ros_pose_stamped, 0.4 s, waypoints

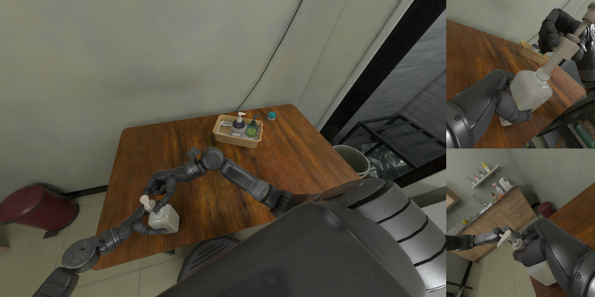R 290 76 219, -58 74 -33, 79 61 -2, 13, tips 14 28 124, 15 68 125, 6 45 62, -10 43 55, -22 42 51. L 288 78 80, -38 -82 -42, -90 43 -1, 60, tips 15 -7 124, 21 -83 125, 4 -82 125, -12 -82 121, -27 -79 109. Base. Head -28 50. Camera 68 -35 657, 55 -30 -78, -47 -88 1
right_pose: {position: {x: 0.2897, y: 0.0759, z: 0.2187}, orientation: {x: -0.365, y: -0.727, z: -0.248, w: 0.525}}
right_gripper: {position: 0.0134}
right_thumb: {thumb_x: 0.0145, thumb_y: 0.0280, thumb_z: 0.1241}
right_index: {index_x: 0.0147, index_y: 0.0676, index_z: 0.1248}
right_middle: {middle_x: 0.0062, middle_y: 0.0451, middle_z: 0.0625}
right_ring: {ring_x: -0.0101, ring_y: 0.0433, ring_z: 0.0554}
right_little: {little_x: -0.0219, little_y: 0.0416, little_z: 0.0506}
left_pose: {position: {x: 0.2885, y: 0.0776, z: 0.0801}, orientation: {x: 0.449, y: -0.713, z: 0.291, w: 0.452}}
left_gripper: {position: 0.0604}
left_thumb: {thumb_x: 0.0149, thumb_y: -0.0072, thumb_z: 0.1244}
left_index: {index_x: 0.0211, index_y: -0.0827, index_z: 0.1252}
left_middle: {middle_x: 0.0040, middle_y: -0.0825, middle_z: 0.1254}
left_ring: {ring_x: -0.0123, ring_y: -0.0818, ring_z: 0.1214}
left_little: {little_x: -0.0275, little_y: -0.0788, little_z: 0.1090}
base: {forward: 0.0000, left: 0.0000, turn_left: 0.000}
head: {pan: -0.488, tilt: 0.871}

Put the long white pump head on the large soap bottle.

right_pose: {position: {x: 0.2903, y: 0.0759, z: 0.1917}, orientation: {x: -0.366, y: -0.727, z: -0.247, w: 0.525}}
right_gripper: {position: 0.0000}
right_thumb: {thumb_x: 0.0168, thumb_y: 0.0480, thumb_z: 0.1181}
right_index: {index_x: 0.0177, index_y: 0.0477, index_z: 0.1187}
right_middle: {middle_x: 0.0062, middle_y: 0.0443, middle_z: 0.0632}
right_ring: {ring_x: -0.0102, ring_y: 0.0436, ring_z: 0.0552}
right_little: {little_x: -0.0214, little_y: 0.0416, little_z: 0.0505}
left_pose: {position: {x: 0.2888, y: 0.0776, z: 0.0800}, orientation: {x: 0.450, y: -0.713, z: 0.291, w: 0.453}}
left_gripper: {position: 0.0454}
left_thumb: {thumb_x: 0.0147, thumb_y: -0.0382, thumb_z: 0.1195}
left_index: {index_x: 0.0209, index_y: -0.0663, index_z: 0.1232}
left_middle: {middle_x: 0.0041, middle_y: -0.0734, middle_z: 0.1242}
left_ring: {ring_x: -0.0122, ring_y: -0.0773, ring_z: 0.1208}
left_little: {little_x: -0.0274, little_y: -0.0784, little_z: 0.1091}
base: {forward: 0.0000, left: 0.0002, turn_left: 0.000}
